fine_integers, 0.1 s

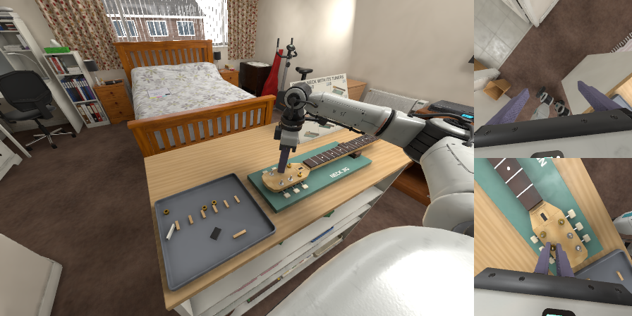R 436 -430 65, 0 0 -100, -67 75 0, 14. L 439 322 202, 0 0 -100, 74 -68 0, 128. Base. Camera 142 -46 470, 66 -42 -62, -54 -84 0
43630,-43001,6542,-11203,29325,11,1441,43930,32173,20184,-28747,-12649,70,12800,0,0,0

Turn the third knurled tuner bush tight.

43635,-43017,6544,-13221,28473,14,2441,43945,32176,20161,-28746,-12649,76,12800,5,-3,1
